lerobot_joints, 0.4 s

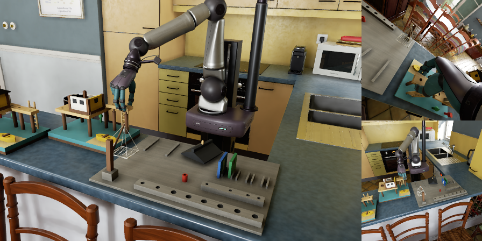R joints 9 7 -33 109 41 42 -65, 444 -218 141, 0 0 -100, 100 -4 0, 31, tips 15 23 124, 24 69 125, 7 69 125, -10 43 56, -22 41 51. Torso joints 643. Base. Camera 1315 393 496, -85 -37 -36, -41 91 3
{"j1.pos": 9.2, "j2.pos": 7.0, "j3.pos": -33.5, "j4.pos": 109.2, "j5.pos": 41.4, "j6.pos": 42.0, "j7.pos": -65.2, "grip.pos": 32, "thumb_x.pos": 15.1, "thumb_y.pos": 23.1, "thumb_z.pos": 124.4, "index_x.pos": 23.7, "index_y.pos": 68.6, "index_z.pos": 125.5, "middle_x.pos": 6.5, "middle_y.pos": 69.2, "middle_z.pos": 124.9, "ring_x.pos": -9.8, "ring_y.pos": 42.8, "ring_z.pos": 55.7, "little_x.pos": -21.6, "little_y.pos": 41.5, "little_z.pos": 51.0, "t1.pos": 643.0, "forward.pos": 0.0, "left.pos": 0.0, "turn_left.pos": 0.0}

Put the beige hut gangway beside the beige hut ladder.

{"j1.pos": 9.3, "j2.pos": 7.2, "j3.pos": -32.9, "j4.pos": 111.3, "j5.pos": 43.7, "j6.pos": 38.9, "j7.pos": -67.0, "grip.pos": 17, "thumb_x.pos": 15.9, "thumb_y.pos": 36.1, "thumb_z.pos": 121.8, "index_x.pos": 22.9, "index_y.pos": 61.5, "index_z.pos": 124.3, "middle_x.pos": 6.0, "middle_y.pos": 64.3, "middle_z.pos": 123.9, "ring_x.pos": -9.9, "ring_y.pos": 43.0, "ring_z.pos": 55.3, "little_x.pos": -20.9, "little_y.pos": 40.7, "little_z.pos": 51.7, "t1.pos": 643.0, "forward.pos": -0.2, "left.pos": 0.0, "turn_left.pos": 0.0}
